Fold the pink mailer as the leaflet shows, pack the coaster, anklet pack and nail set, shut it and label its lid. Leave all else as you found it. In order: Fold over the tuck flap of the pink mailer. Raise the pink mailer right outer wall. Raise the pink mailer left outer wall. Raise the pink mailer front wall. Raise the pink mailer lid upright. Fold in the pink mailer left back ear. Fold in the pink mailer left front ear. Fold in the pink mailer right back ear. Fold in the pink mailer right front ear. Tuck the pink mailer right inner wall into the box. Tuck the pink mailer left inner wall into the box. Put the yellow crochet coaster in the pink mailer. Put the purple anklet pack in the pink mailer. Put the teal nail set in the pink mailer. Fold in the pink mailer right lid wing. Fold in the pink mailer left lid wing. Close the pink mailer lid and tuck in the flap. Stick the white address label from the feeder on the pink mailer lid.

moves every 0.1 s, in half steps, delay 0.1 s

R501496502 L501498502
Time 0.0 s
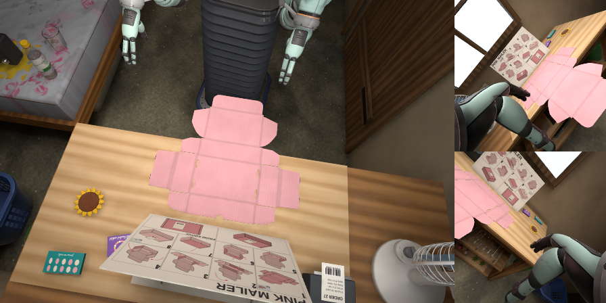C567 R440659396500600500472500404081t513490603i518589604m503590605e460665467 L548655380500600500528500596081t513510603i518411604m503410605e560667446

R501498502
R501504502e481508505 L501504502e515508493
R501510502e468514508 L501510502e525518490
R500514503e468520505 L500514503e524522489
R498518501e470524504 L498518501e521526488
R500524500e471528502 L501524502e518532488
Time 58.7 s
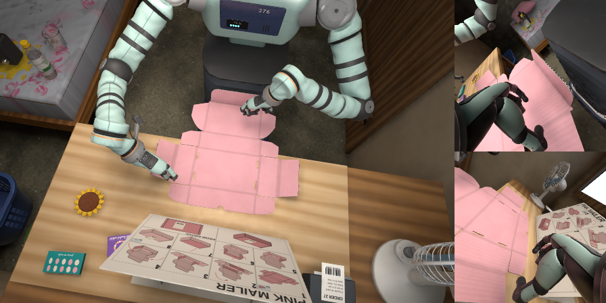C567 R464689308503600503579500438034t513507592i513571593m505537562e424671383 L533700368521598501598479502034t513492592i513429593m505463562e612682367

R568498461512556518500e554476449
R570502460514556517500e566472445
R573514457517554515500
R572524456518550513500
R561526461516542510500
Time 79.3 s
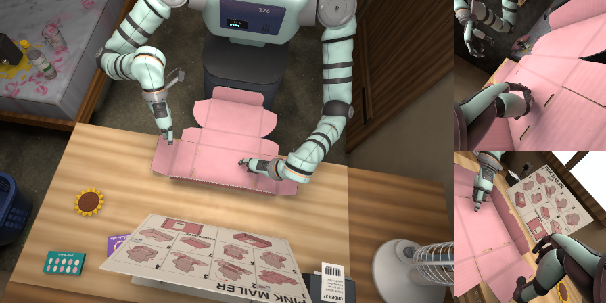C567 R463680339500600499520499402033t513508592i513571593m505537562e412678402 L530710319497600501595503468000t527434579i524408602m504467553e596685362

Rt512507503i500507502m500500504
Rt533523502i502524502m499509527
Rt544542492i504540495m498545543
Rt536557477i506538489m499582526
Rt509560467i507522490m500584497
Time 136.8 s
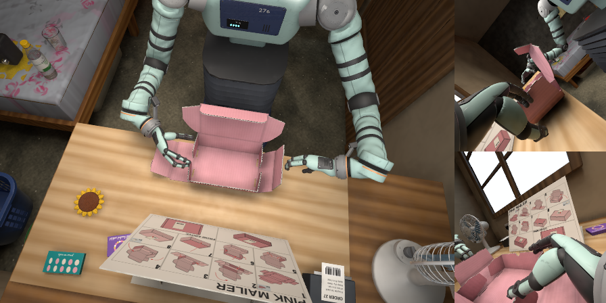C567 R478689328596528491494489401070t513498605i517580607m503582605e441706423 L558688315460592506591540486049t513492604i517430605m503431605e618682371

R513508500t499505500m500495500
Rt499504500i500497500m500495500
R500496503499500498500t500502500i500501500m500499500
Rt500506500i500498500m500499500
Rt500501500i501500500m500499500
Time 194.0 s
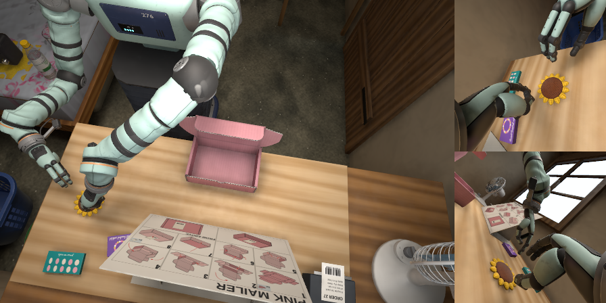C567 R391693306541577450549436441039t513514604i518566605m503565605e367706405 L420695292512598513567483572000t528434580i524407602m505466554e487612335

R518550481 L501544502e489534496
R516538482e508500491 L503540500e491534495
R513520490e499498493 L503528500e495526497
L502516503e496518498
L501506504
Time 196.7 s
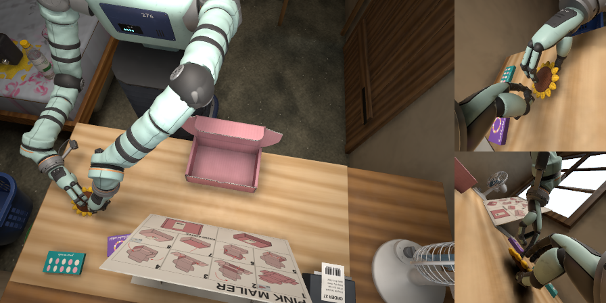C567 R400704295541577450549436441029t513519604i518560605m503560605e367703399 L421701292512599512567483572000t528434580i525409602m505466554e487615335

R501494504t500503500i500495500m500495500 L543432496
R501492504t500503500i500495500m500495500 L540438496
R500490503t500504500i500495500m500495500 L530454499
R500488500i500495500m500495500 L516474500
R502484499t499504500i500495500m500494500
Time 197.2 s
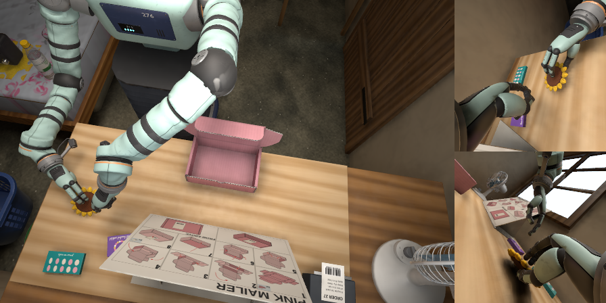C567 R400703295541577450549436441017t513523604i518552605m503552606e367703399 L430688291512599512568483572000t528434580i524408602m505466554e497607336

R503480500t499504500i500495500m500494500 L501496502
R504478499t500504500i500494500m500494500
R508476497t500504500i500494500m500494500
R508476494t500504500i500494500m500495500
R508474494t500501500i500496500m500499500
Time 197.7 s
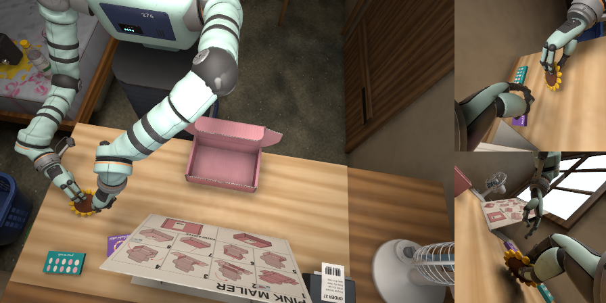C567 R401698294541577450549436441005t513527605i518545606m503544606e366702397 L430688291512598513567483572000t528434580i524408602m505466554e497607336

R508472494t501509497i500493497m500497498
R506468495t502518493i499488494m501495496
R506468498t503524489i499486492m501492495
R503478500i498488493
Rt504525490i499486493m500491496
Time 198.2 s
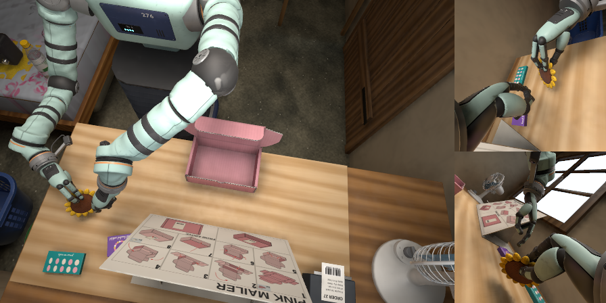C567 R403691292541577450549436441002t512529604i516543606m504543605e365700394 L430688290512598513567483572000t528434580i524408602m505466554e497607336

Ri499484492
Ri496485493m500489495
hold
Le514526492
Le532552485
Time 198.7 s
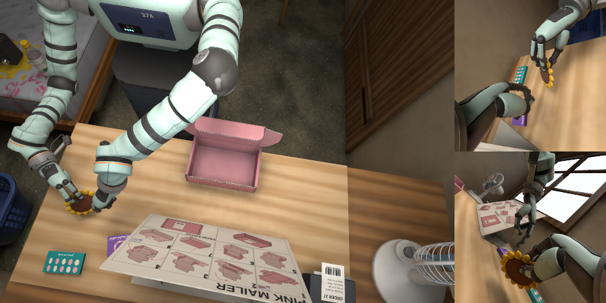C567 R403691292541577450549436441001t513529604i518544606m501542605e365700393 L429688291512598513567483572000t528434580i524408602m505466554e498608335

Rt502524490i498483492 Le538570483
L501498502e533576487
Le525580490
Le521582494
Le513584497
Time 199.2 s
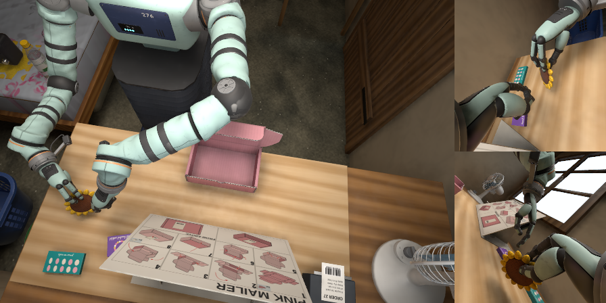C567 R403691292541577450549436441001t513529604i518543606m501542605e365700393 L430688291512598513567482572000t528434580i524408602m505466554e506623332

R501496502 Le504586502
Le498586507
Le489586512
Le481586515
L505480506e487552510
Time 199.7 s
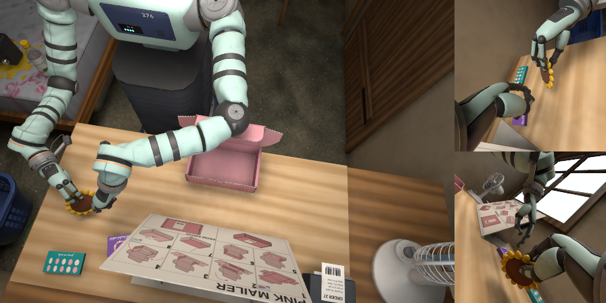C567 R403691292541577450549436441001t513529604i518543606m501542605e365700393 L430688290512598513567483572000t528434580i524408602m505466554e507646333

L510458513e501508502
R496486511506490501500 L516430513e513470494
R495470529511478501500 L524406517
R496452549518464503500t501524490m503491495 L530392522
R491438563522454505500 L533386525
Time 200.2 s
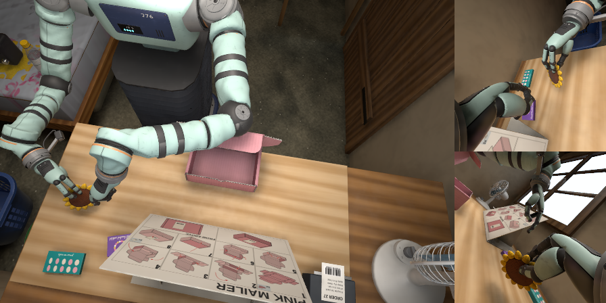C567 R402688297545580460556440443001t513529604i518543606m501542605e361698392 L435672293512599512567483572000t528434580i524408602m505466554e510646334

R488434568525450503500 L541392526500504503500
R488436568528448503500m500492496e442430462 L552402527499510506500
R489444557524454504500 L575424527497518510500
R495456542517466502500 L599454528494524512500
R500472526511480501500 L611472530494530515500
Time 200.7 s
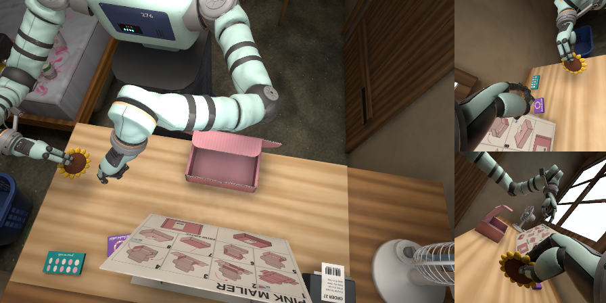C567 R399672314551586499579453461001t513529604i518543605m505543606e343681384 L450648299507599508575489566000t528434580i524408602m505466554e524633335

R502486512 L613478530495532517500e597532551
L612482528495532517500e589534557
L612484528494532515500e581528563
R498496501500498500500 L612486531494530515500e574524567
L610492532494530515500e565522569
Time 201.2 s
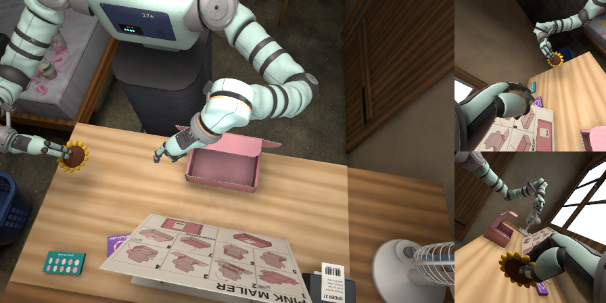C567 R399670317550586505582455465001t513529604i518543605m505543606e341677382 L484643307491600500591508539000t528434580i524408602m505466554e555642355

R500498503 L610498532496528514500e555522566
L610500535494526512500e547518565
L605502536496526511500e537516560
L601502534496526511500
Rt502524489m499491494 L585502530497520510500
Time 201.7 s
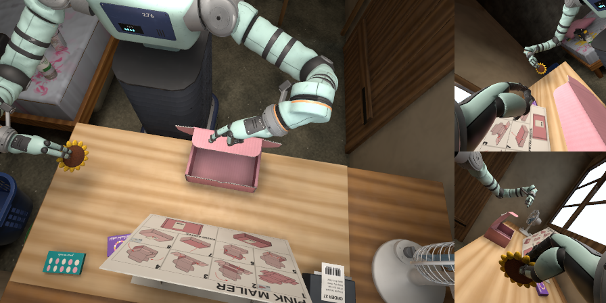C567 R399670317550586505582455465001t513529604i518543605m505543606e341677382 L514643315478597497596523515000t528434580i524408602m505466554e568647373

L560502521498514507500e511506520
L532500511500510503500e502504506
L509498505e499502498
Le498496494
hold
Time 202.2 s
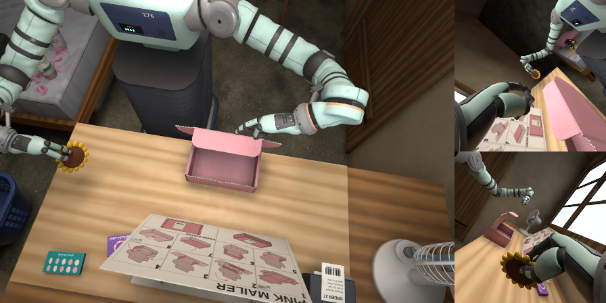C567 R399670317550586505582455465001t513529604i518543606m501543605e341677382 L523644318474597497596526508000t528434580i524408602m505466554e569649377

L497496502
hold
hold
R498498504t502524490m503490495
hold
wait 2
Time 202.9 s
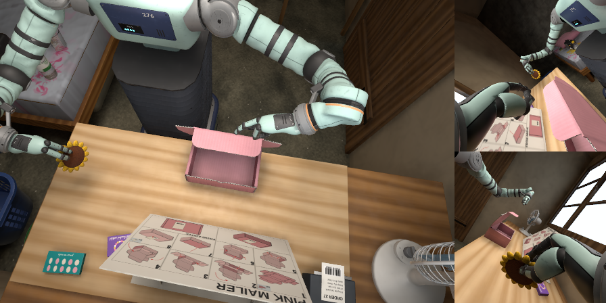C567 R399670317550586505582455465001t512529604i518543606m502543605e341677383 L523644318474597498596526508000t528434580i524408602m505466554e569648377

B501501506
B502505519
B503510536
B504515550
B505518560
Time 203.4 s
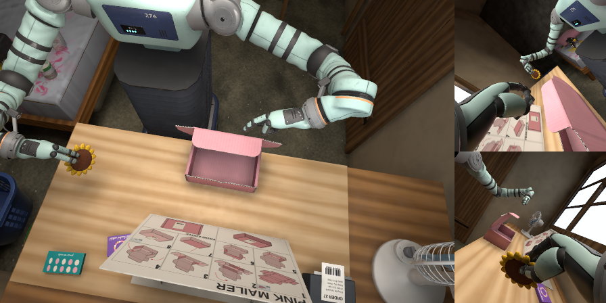C567 R407670313550586508584454470001t512529604i518543605m502543606e346677375 L531644322475597496596525514000t528434580i524408602m505466554e575648383

B505519565
B505519565
B505517560
B504514550
B503510536
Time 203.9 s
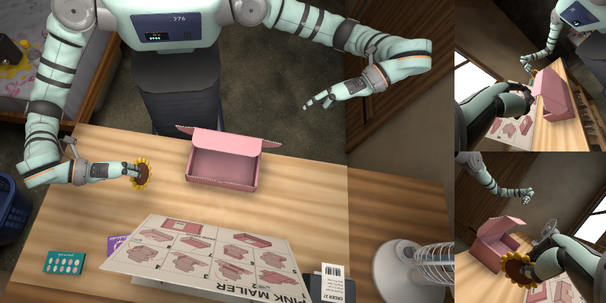C567 R450670304546587519589455490001t512529604i518543605m502543606e374677350 L568644341476597490590526536000t528434580i524408602m505466554e595648411

B502506519
hold
hold
hold
hold
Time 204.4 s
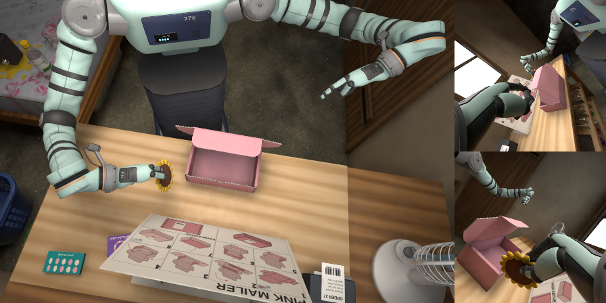C567 R461670303545586523589455496001t512529604i518543605m502543606e384677344 L576644348477597489587526542000t528434580i524408602m505466554e600648420

hold
hold
hold
R501498504500500497500
R518506516504502486500
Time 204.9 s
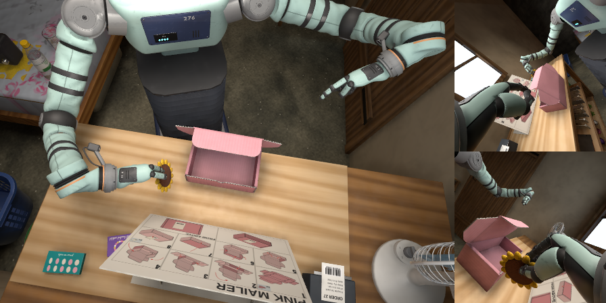C567 R462670303545586523589455496001t512529604i518543605m502543606e384677344 L577644348477597489587526542000t528434580i524408602m505466554e599648420

R539514533510504474500
R561522548517506461500
R576528557519508454500
R577526546514506469500
R575524530507502487500e565534530
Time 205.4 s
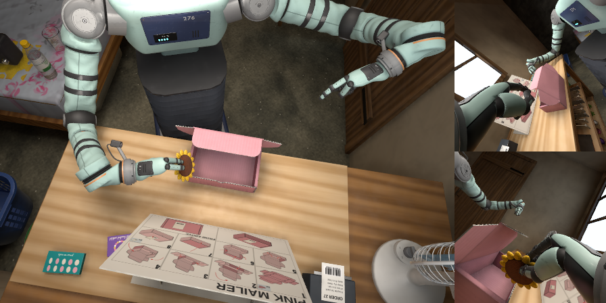C567 R475675313567568529573433486001t512529604i518543605m502543605e393693356 L577644348477597489587526542000t528434580i524408602m505466554e599648420

R573524518503500498500e563516511
R497498500500500500500
hold
hold
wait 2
Re493496495
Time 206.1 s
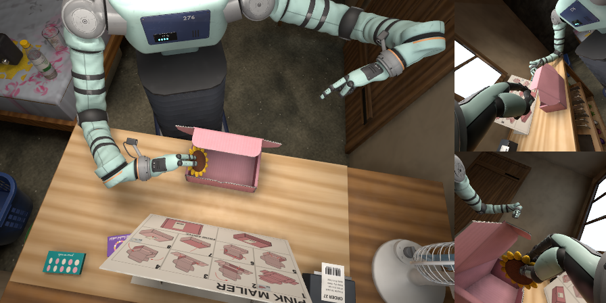C567 R482677316571564530570430484001t512529604i518543605m502543605e398696358 L577644348477597489587526542000t528434580i524408602m505466554e599648419

Re466480483
Re441460470
Re434448465
R497496502e440444466
Re450440466
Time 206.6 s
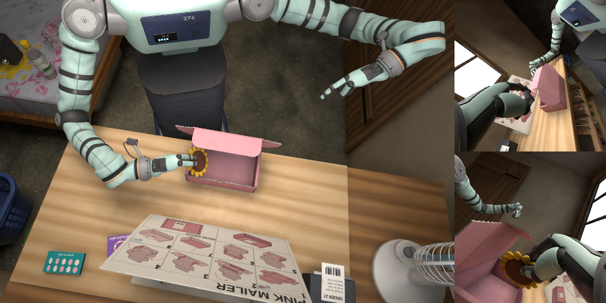C567 R482677316571564530570430484001t512529604i518543605m502543605e384686351 L577644348477597489587526542000t528434580i524408602m505466554e599648420

Re462446471
R496498501
hold
hold
R502498503
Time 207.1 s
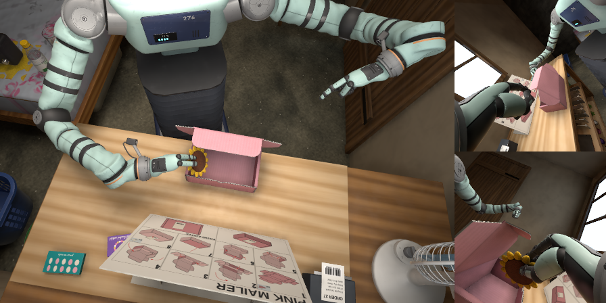C567 R481677315571564530570430484001t512529604i518543605m502543605e378679348 L577644348477597489587526542000t528434580i524408602m505466554e599648420

R522506505
R545514508
R560518511500498503500e545506482
R567522513e549504481
R560522508500500503500
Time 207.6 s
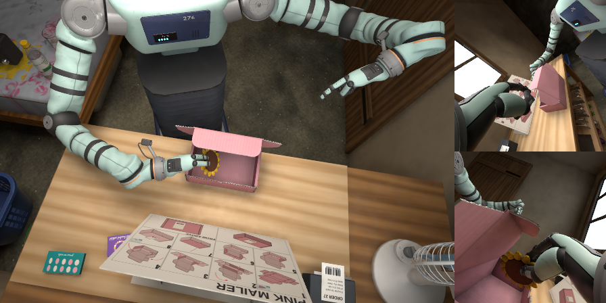C567 R494682318569565531571431485001t512529604i518543605m502543605e388681345 L577644348477597489587526542000t528434580i524408602m505466554e599648420

R554522503501500504500
R550522501499498506500
R547520498498498507500 L497496502
R546522497498500507500
R542520498498500504500
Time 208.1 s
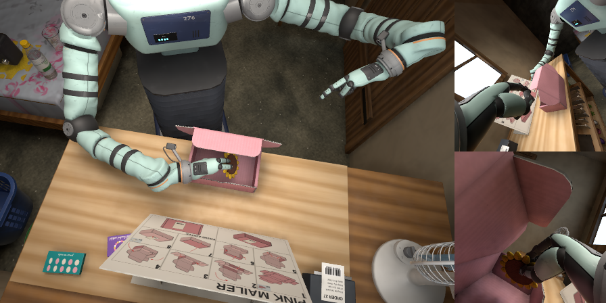C567 R508688317566568532574435486001t512529604i518543605m502543605e398681342 L577644348477597489587526542000t528434580i524408602m505466554e599648420

R533520499498498504500
R523520500
R516520500500500503500
R510518500
R504508502
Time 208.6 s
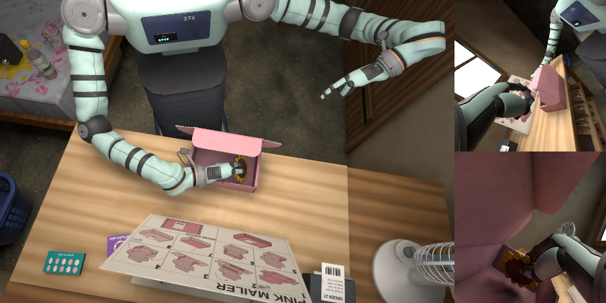C567 R515695317563570533577437487001t512529604i518543605m502543605e408682342 L577644348477597489587526542000t528434580i524408602m505466554e599648420

hold
hold
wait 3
R497496500
hold
R498496501
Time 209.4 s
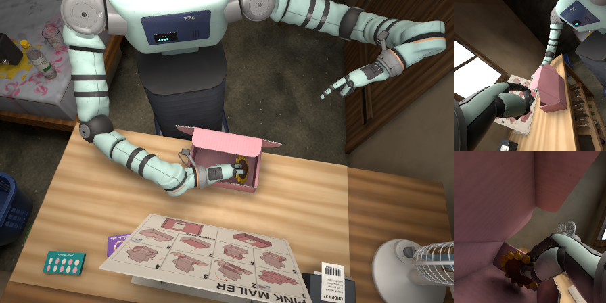C567 R516696316563571532577437487001t512529604i518543605m502543605e409682342 L577644348477597489587526542000t528434580i524408602m505466554e599648420

hold
hold
Rt502519493i498487494m501492496
Rt500507498i499496498m501497498
Rt500499500i499501500m500501500
hold
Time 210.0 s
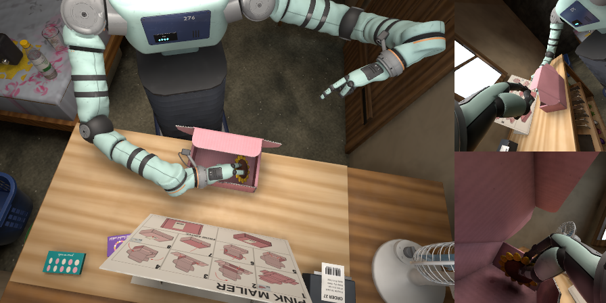C567 R516696316563571532577437487003t512527605i520542605m502543606e409682342 L577644348477597489587526542000t528434580i524408602m505466554e599648420

Rt500499500i500502500m500502500
Rt500498500i500503500m500503500
Rt500495500i500509500m500508500
Rt500490500i499514500m500513500
Rt500487500i499517500m501513500
